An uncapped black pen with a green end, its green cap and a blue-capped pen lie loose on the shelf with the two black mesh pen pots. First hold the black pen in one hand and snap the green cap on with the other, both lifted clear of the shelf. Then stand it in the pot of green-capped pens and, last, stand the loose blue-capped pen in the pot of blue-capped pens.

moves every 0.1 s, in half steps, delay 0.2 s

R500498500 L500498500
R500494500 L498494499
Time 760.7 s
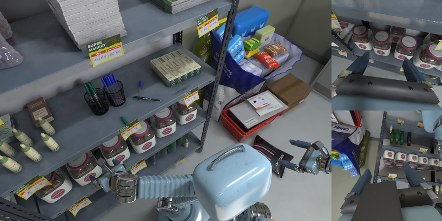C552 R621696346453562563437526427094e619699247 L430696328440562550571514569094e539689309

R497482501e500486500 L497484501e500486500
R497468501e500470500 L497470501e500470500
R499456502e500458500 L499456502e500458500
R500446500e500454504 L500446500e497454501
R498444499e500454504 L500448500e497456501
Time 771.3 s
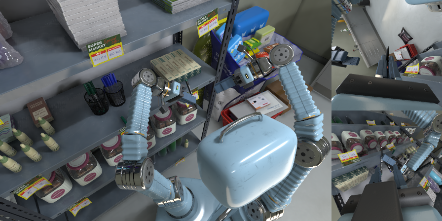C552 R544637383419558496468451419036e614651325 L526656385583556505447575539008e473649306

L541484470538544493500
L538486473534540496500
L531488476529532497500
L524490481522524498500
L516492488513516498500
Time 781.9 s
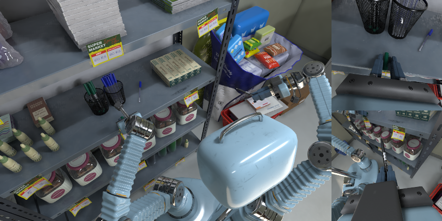C552 R591665397419558501511513599009e632655320 L449677378456564563582500557017e456672271

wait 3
R488496498503500504500 L498492499
R471494495503502506500 L497484501
R447492494506502510500 L499472502501500498500
R428490495508504514500 L504462502500496496500
R406488496511506522500 L513454498499490490500
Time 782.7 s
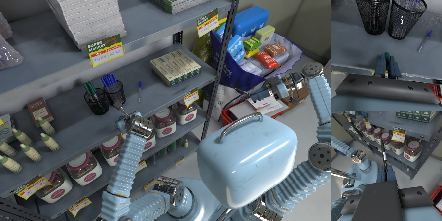C552 R589665397417556502511512599009e631655319 L448676379456564563582500557013e456671271

R395484500512506527500 L523452492496484482500
R400478507516508534500 L538460484496476470500
R413474516518510537500 L551468482493468462500
R439472524517510539500 L559472480493464459500
R461472526517508536500 L563474480492462457500
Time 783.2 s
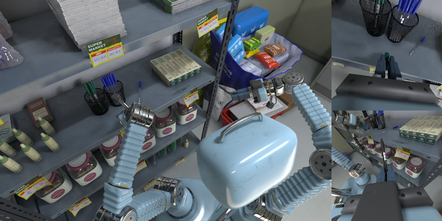C552 R565662397408538510513505599009e628652312 L453666377459571557574490566013e460665278

R483476523514508528500 L563474480492462457500
R495482518510506519500 L563474484491462454500
R500488509506502510500 L563474489491462454500
L566474493493460455500
L566472495492460457500
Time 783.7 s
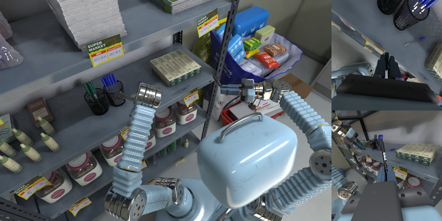C552 R556657403403510520520497598009e628652313 L469659373474588540541473587013e467656288

L565470497491462454500
L564470503491462454500
L565470506493462455500
L565470510493462455500
L565468515493462455500
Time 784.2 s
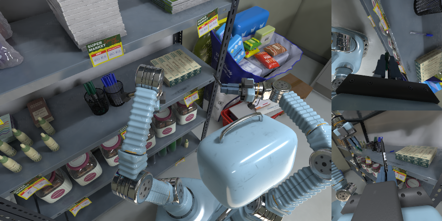C552 R556657403402509520520496598009e628652313 L486653372499596528497472596013e471651300

L564466524493462455500
L564464528493462455500
L564464533493462455500
L564464533493462455500
L564462537493460455500
